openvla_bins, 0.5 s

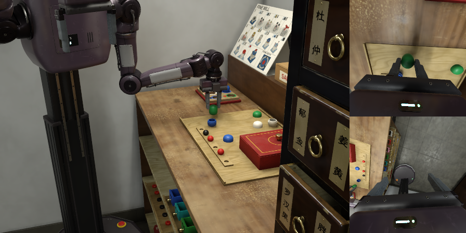R -204 -177 897, 3 92 39, -80 26 -54, 110. L 167 -48 1623, 3 92 39, 98 -11 19, 37. Base. Camera 1521, -4 -92 -39

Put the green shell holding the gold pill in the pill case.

128 128 128 128 128 128 255 127 112 121 128 128 128 82 128 128 128
